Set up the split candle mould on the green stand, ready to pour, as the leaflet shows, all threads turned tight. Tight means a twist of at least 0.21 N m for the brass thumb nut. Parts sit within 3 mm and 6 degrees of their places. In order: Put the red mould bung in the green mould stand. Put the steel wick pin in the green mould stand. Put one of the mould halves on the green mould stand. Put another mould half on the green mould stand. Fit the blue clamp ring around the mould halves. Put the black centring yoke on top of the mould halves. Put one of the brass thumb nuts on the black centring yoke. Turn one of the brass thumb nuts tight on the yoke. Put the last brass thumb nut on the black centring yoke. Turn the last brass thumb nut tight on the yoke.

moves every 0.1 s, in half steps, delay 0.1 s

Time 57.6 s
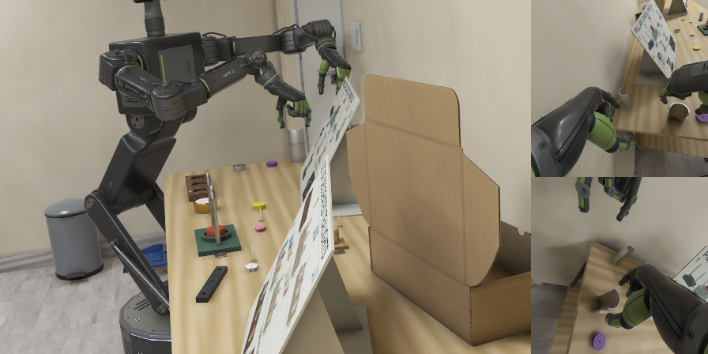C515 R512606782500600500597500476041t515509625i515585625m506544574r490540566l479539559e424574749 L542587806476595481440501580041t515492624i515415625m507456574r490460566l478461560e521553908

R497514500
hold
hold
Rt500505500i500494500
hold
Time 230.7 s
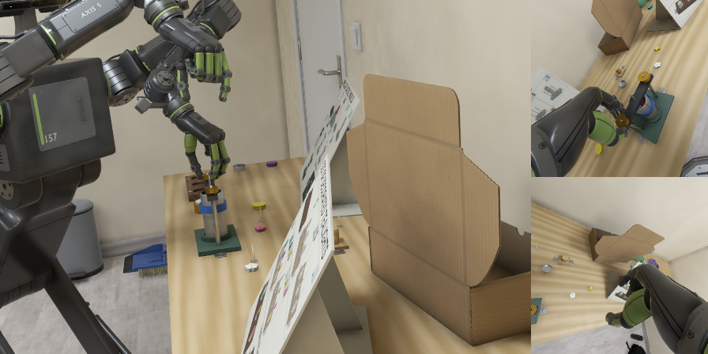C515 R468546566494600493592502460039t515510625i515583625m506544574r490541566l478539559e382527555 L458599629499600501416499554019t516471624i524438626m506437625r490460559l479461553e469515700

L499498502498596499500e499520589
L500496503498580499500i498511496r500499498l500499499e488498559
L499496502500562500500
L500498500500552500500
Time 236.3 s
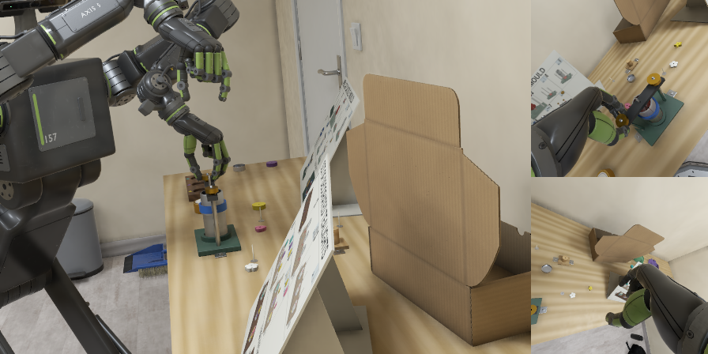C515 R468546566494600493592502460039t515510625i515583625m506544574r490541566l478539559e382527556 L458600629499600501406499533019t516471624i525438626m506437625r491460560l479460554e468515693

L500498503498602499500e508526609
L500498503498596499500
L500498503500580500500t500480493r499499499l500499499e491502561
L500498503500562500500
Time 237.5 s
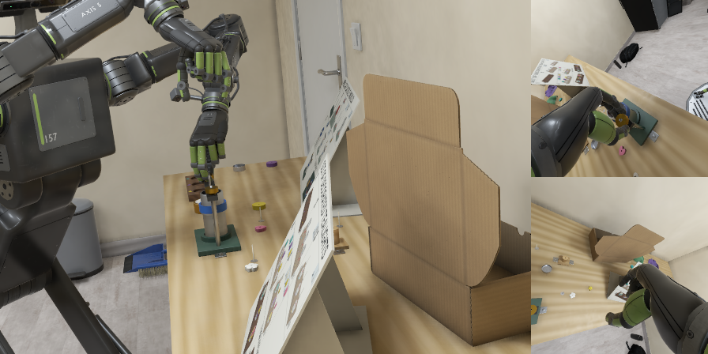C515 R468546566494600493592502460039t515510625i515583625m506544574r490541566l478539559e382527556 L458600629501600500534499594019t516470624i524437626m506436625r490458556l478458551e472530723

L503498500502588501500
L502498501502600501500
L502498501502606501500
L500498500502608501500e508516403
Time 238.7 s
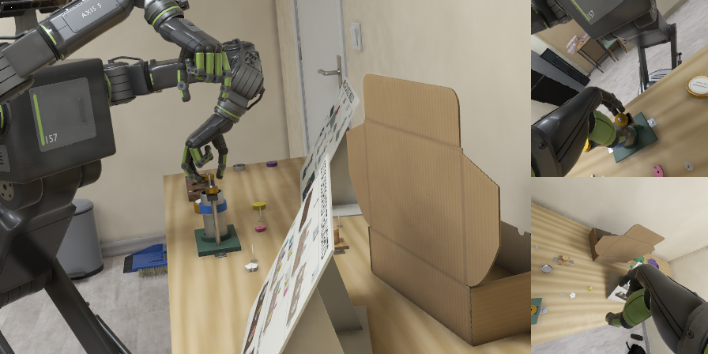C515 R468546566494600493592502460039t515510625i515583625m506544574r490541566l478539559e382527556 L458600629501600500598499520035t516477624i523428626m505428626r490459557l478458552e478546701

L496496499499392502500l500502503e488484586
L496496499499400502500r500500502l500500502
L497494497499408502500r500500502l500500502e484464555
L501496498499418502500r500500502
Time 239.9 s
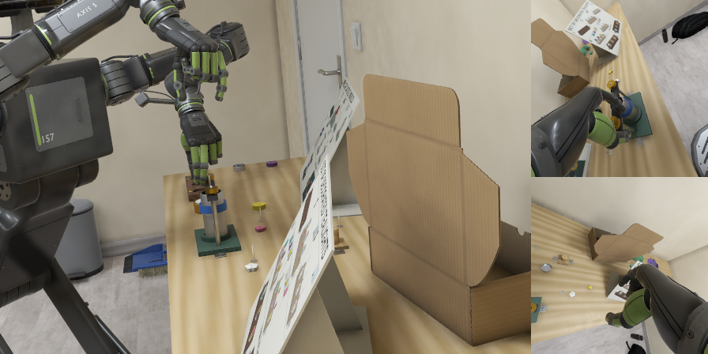C515 R466546566495600493592502460039t515510625i515583625m506544574r490541566l478539559e382527556 L454599628498600501454498589037t515479624i524428626m510427625r490460566l479461560e474536721

L510502504500394500500m497503499e507480389
L497498500501388498500m500496502e502476374
L491496498503388497500m502493503
L491496498503390497500m502494502e483482383
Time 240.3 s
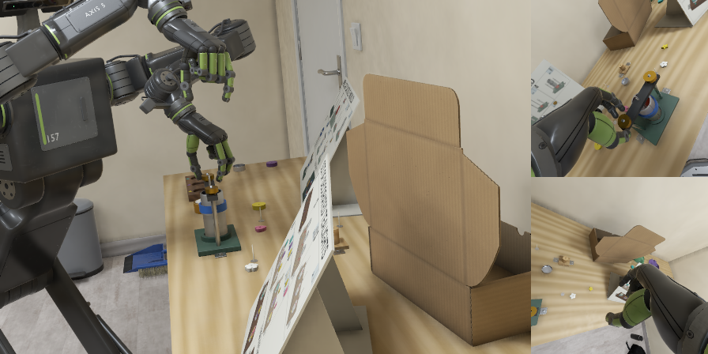C515 R469547567494600493592503460039t515510625i515583625m506544574r490541566l478539559e382527556 L459600629498600499404498528034t515479624i524427626m504433624r490460566l479461560e476532702

L496498499503392500500e464450396
L499498502503390500500e455436409
L499496502503390500500e450442424
L499496502501398498500e458460442
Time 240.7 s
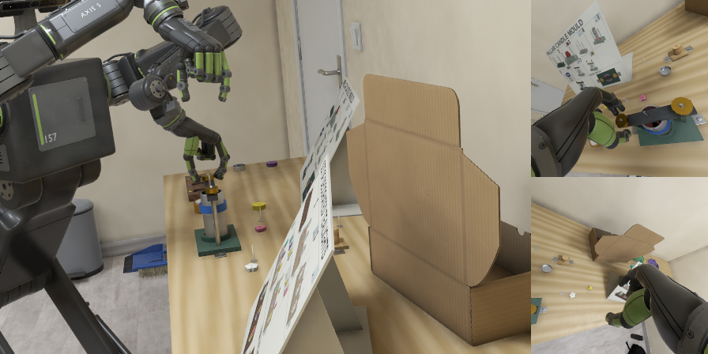C515 R468546566494600493592502460039t515510625i515583625m506544574r490541566l478539559e382527555 L458600629499600500414499448036t515479624i524427626m506428625r490460566l479461560e470524680

L499496502500438500500
L499496502500478500500e494496489
hold
L499498502
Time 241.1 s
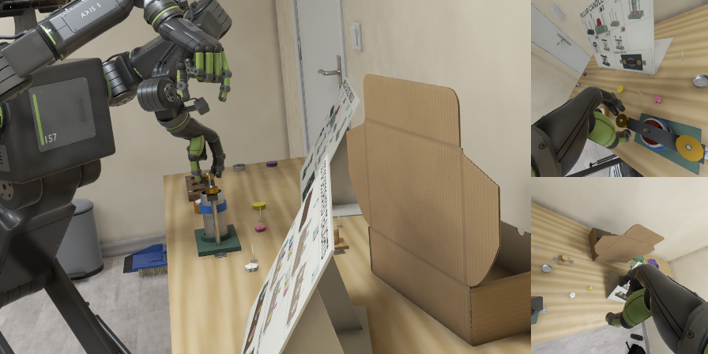C515 R468546566494600493592502460039t515510625i515583625m506544574r490541566l478539559e382527556 L458599629500600500441500419036t515479624i524427626m506428625r490460566l479461560e464519672

Lt500495500i500507499m500504500
hold
Lt500495500i500506500m500504500
Lt500496500i500504500m500504500
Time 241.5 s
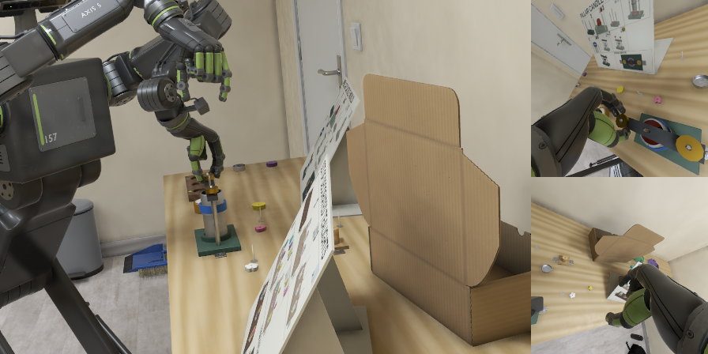C515 R468546566494600493592502460039t515510625i515583625m506544574r490541566l478539559e382527556 L458599629500600500441500420027t515475624i524434625m506432625r490460566l479461560e464518672

Lt500496500i500504500m500504500
Lt500496500i500506500m500504500
Lt500501500i499500500m500505500
Lt500493498i499503499m500502499
Lt501482495i498508497m500506497r500500498l500499498
Lt502474491i498512496m500510495r500500497l501500497
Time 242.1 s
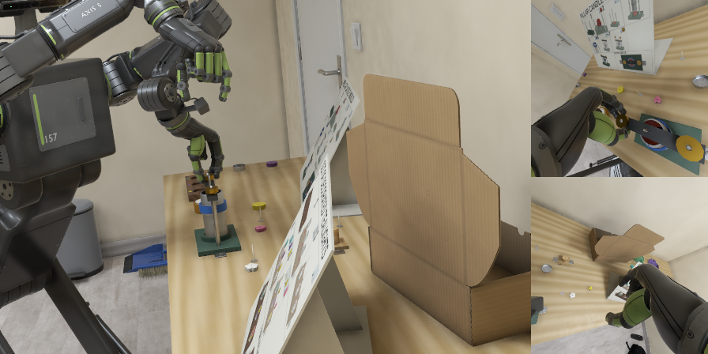C515 R468546566494600493592502460039t515510625i515583625m506544574r490541566l478539559e382527556 L458599629500600500440500420022t515473625i524436626m506436626r490460566l479461560e464518672

L499498502500504500500t502480494i498510497m500508497l501500497
L499498502500516500500t502480494i498511497m500509497r500500497l501499497
L500498503500528500500t502481494r500500497l501500497
L499498502500536500500l500500498
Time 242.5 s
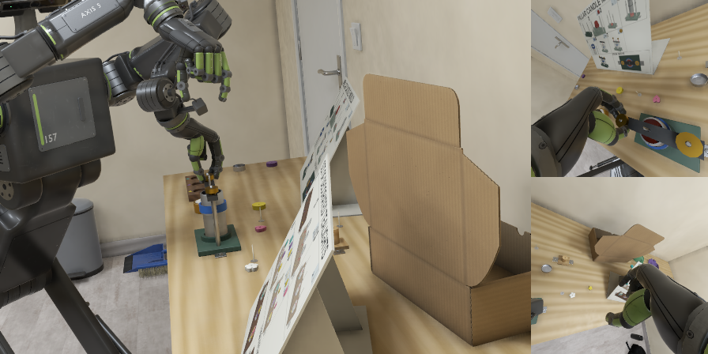C515 R468546566494600493592502460039t515510625i515583625m506544574r490541566l478539559e382527556 L458600629500600500436500423019t516470624i524437625m506436625r490460563l479461556e464518672

L499498502500538500500t500480494r500500497l500500498
L499498502500536500500t499478492i498512496m500509496l500500498
L499498502500536500500t498475490i498513495m500511495r500499497l500499498
L499498502498536499500t498473490i498515495m500512495l500499498
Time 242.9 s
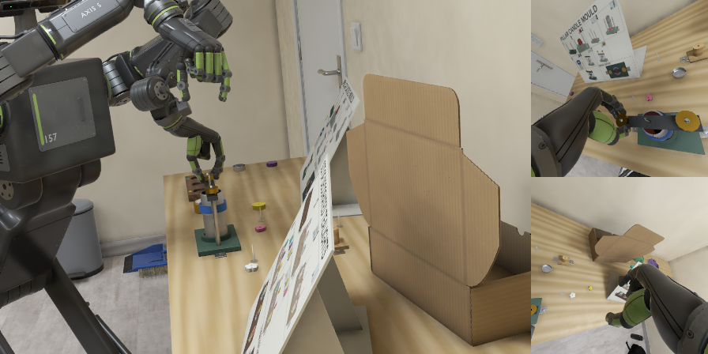C515 R468546566494600493592502460039t515510625i515583625m506544574r490541566l478539559e382527556 L458600629499600500418500443019t518470624i523437626m506437625r491460559l479460553e465517675

L499498502498536499500e503490518
L499498502500536500500t497473490i498514495r499499499l500499499
L499498502500536500500
L499498502500538500500
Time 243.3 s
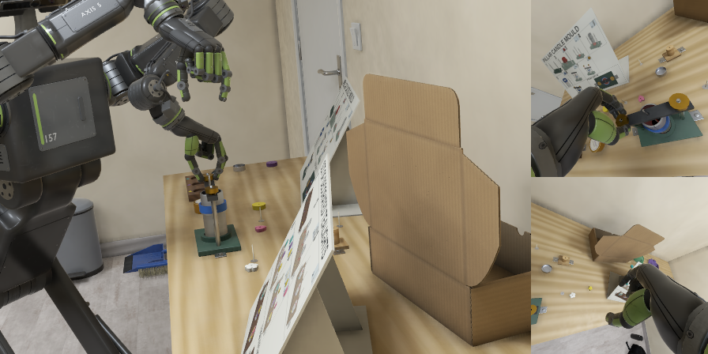C515 R468546566494600493592502460039t515510625i515583625m506544574r490541566l478539559e382527555 L458600629499600500405500468018t519470624i524438625m506437625r490459557l479459551e466515679

L499498502500536500500t496473489r500499499
L497498503500526500500
L497498503500516500500
L499498502500514500500t493474489
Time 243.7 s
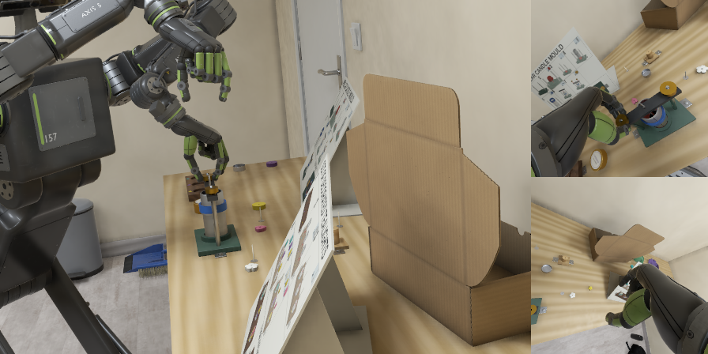C515 R468546566494600493592502460039t515510625i515583625m506544574r490541566l478539559e382527555 L458600629499600500400499492017t520470624i523437625m506438625r490458556l478459551e467515684

L499498502498514499500
L499496502498512499500
L499496502500512500500
L499498502500514500500t491474490m500511495r500499500
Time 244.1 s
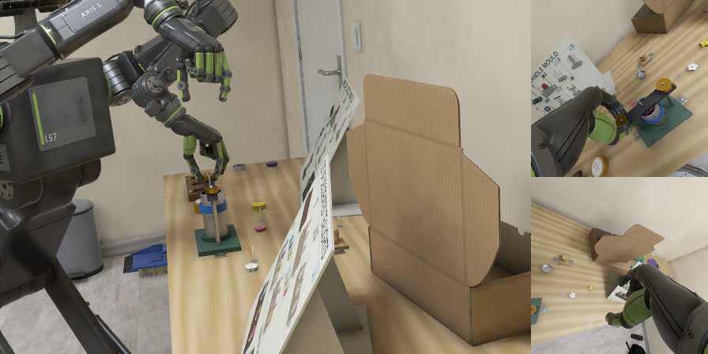C515 R468546566494600493592502460039t515510625i515583625m506544574r490541566l478539559e382527555 L458600629500600500400500501017t520469624i523437625m506437625r490458556l478459551e468515687

L499498502500514500500
L499496504500512500500e499496513
L499496504500512500500
L499498502500514500500t490474489i499513495
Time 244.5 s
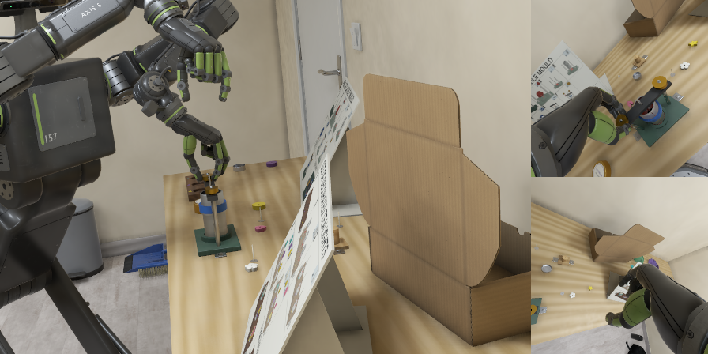C515 R468546566494600493592502460039t515510625i515583625m506544574r490541566l478539559e382527555 L458600629499600500401499510017t520470624i523437625m506438625r490457556l478459551e468515689

L497498503500514500500
L499498504500514500500
L499498502500498500500t489474489i498512496
hold
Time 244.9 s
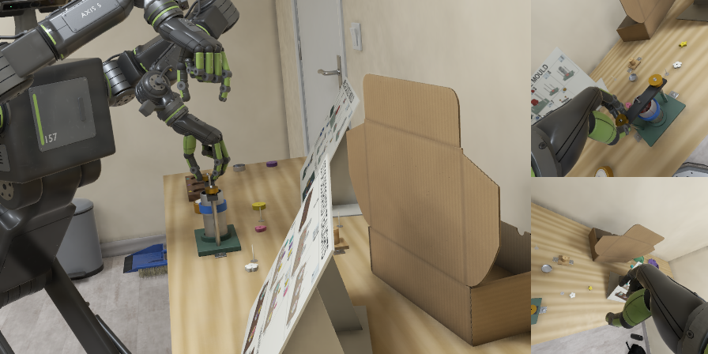C515 R468546566494600493592502460039t515510625i515583625m506544574r490541566l478539559e382527556 L458600628499600500402499520017t520469624i525438625m506437625r490457556l478459551e468515691

hold
hold
Lt490475490i498510497
L500498503500500500500
hold
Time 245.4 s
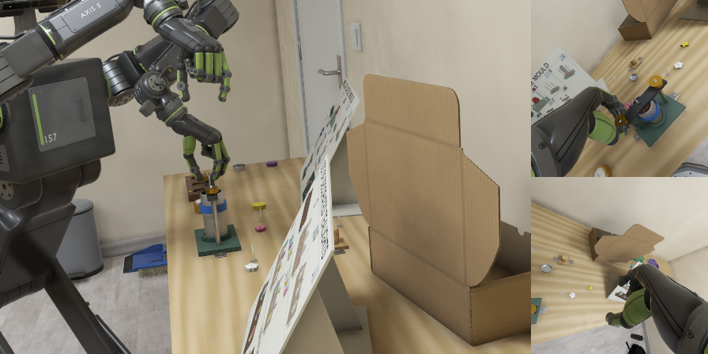C515 R468546566494600493592502460039t515510625i515583625m506544574r490541566l478539559e382527556 L458600628500600500401500516016t517469624i525440625m506436625r490457556l478459551e468515690

L499498504
Lt491474489i498507497m500514494
Lt495480493i498505498m500511496
Lt496492498i499502500m500505499
Lt500501500i500499500m500499500
Lt500503500i500498500m500497500
Lt499505500i500496500m500495500
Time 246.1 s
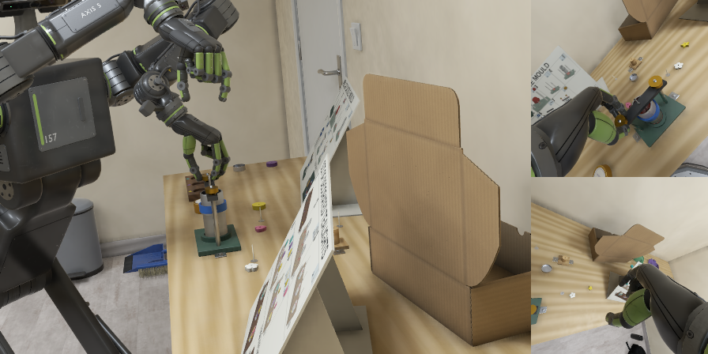C515 R468546566494600493592502460039t515510625i515583625m506544574r490541566l478539559e382527556 L458600628500600500401500516018t517470624i525440625m506435626r490457556l478459551e468515690

Lt498510500i501488500m500490500r500500503l500501503
Lt498509500i500487500m500494500r500502506
Lt498505500i498491500r500501504l501502504
Lt499501500i498498500r500503504l501501504
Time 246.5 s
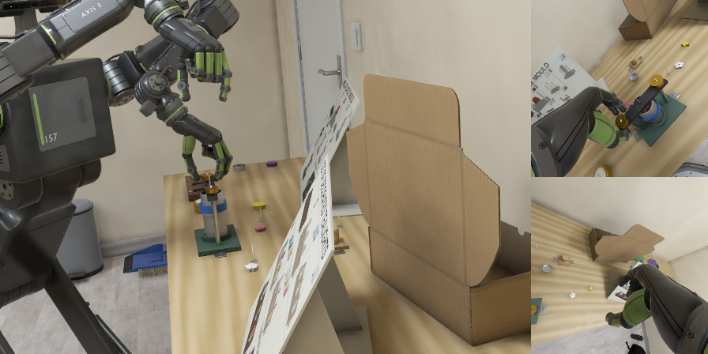C515 R468546566494600493592502460039t515510625i515583625m506544574r490541566l478539559e382527556 L458600628499600500401499516037t516479624i526429625m506426625r490458559l478459553e468515690

Lr500502504l500501504
Lt500499500l500500504
L499486502m501501500l500500502
L500474503r500499502
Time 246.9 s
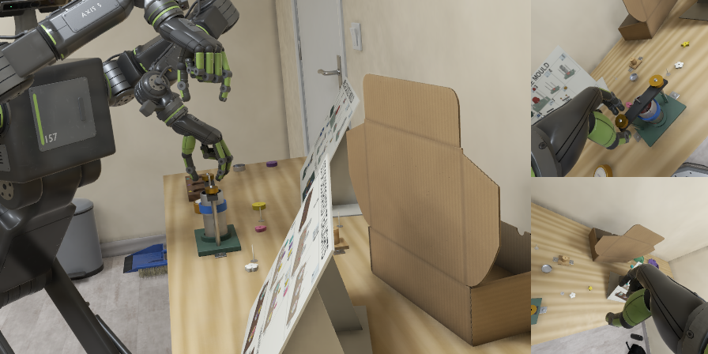C515 R468546566494600493592502460039t515510625i515583625m506544574r490541566l478539559e382527556 L458600628499600500401499516039t515480624i524426625m506426625r490460564l478461558e468515690

L500470503
L497472503
L497480500
L497492500
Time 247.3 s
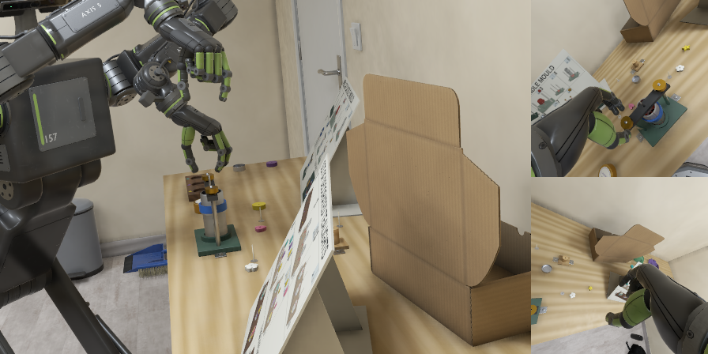C515 R468546566494600493592502460039t515510625i515583625m506544574r490541566l478539559e382527556 L458594629500600500401499516038t515480624i524426625m507427625r490459566l479461559e467513693

hold
hold
L498476517t500505500i500495500m500495500
L497450534t500511500i500489500m500489500
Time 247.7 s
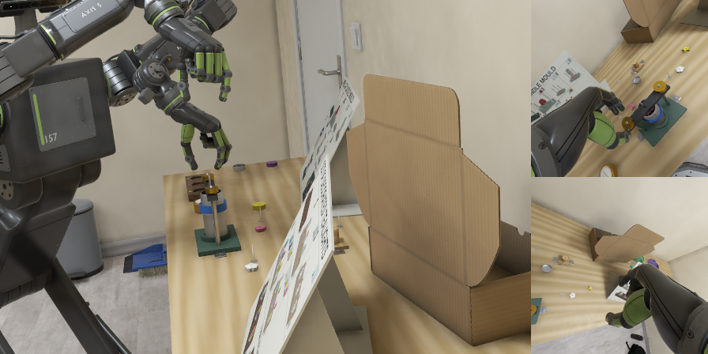C515 R468546566494600493592502460039t515510625i515583625m506544574r490541566l478539559e382527556 L458593629499600500401499516038t515480624i524426625m507427625r490459566l479461559e467512693

L496424550e482468575
L495408560e476466591
L494406561e475478592
L495416554e475488582
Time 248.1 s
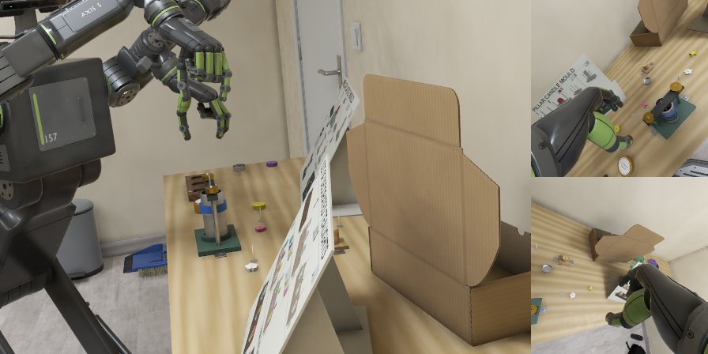C515 R468546566494600493592502460039t515510625i515583625m506544574r490541566l478539559e382527555 L457576640500600500401500516059t515490624i524416625m507416625r490459566l479461559e464506709

L497438540
L497456527
L498476514
hold
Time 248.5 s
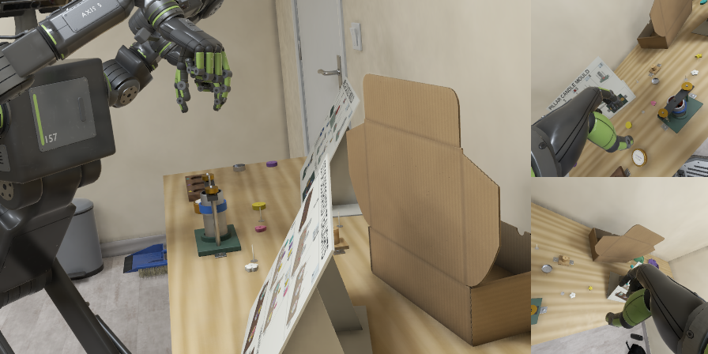C515 R468546566494600493592502460039t515510625i515583625m506544574r490541566l478539559e382527556 L457564648499600500401499516060t515491624i524416625m507416625r490459566l479461559e459505723

hold
hold
hold
L496498499
hold
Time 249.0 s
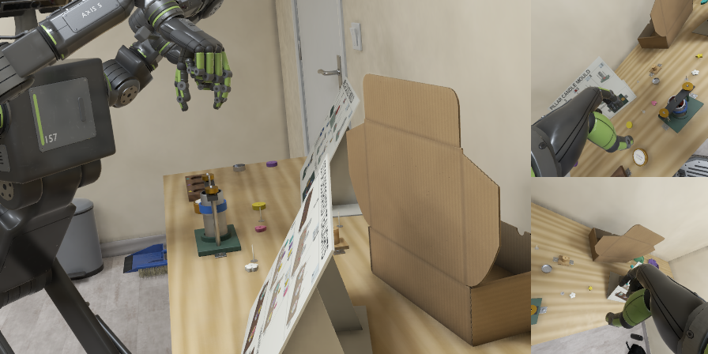C515 R468546566494600493592502460039t515510625i515583625m506544574r490541566l478539559e382527556 L457563648499600500401499516060t515491624i524416625m507416625r490459566l479461559e459505724

hold
hold
hold
hold
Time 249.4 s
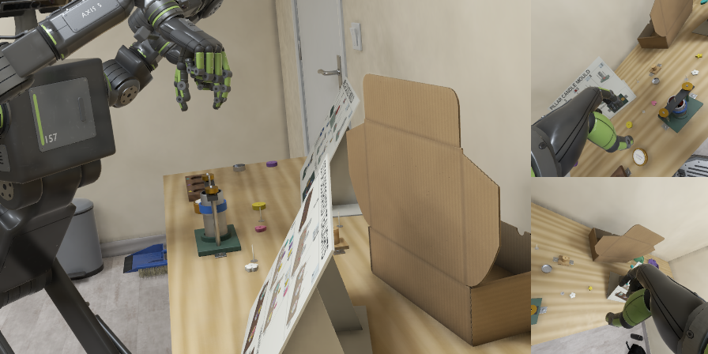C515 R468546566494600493592502460039t515510625i515583625m506544574r490541566l478539559e382527556 L457563648499600500401499516060t515491624i524416625m507416625r490459566l479461559e459505724

hold
hold
hold
hold
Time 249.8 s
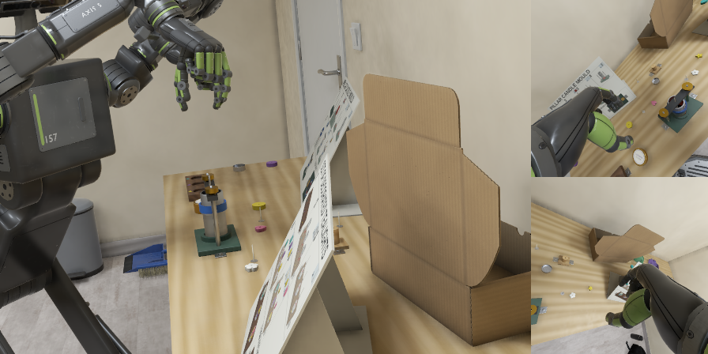C515 R468546566494600493592502460039t515510625i515583625m506544574r490541566l478539559e382527556 L457563648499600500401499516060t515491624i524416625m507416625r490459566l479461559e459505724

done
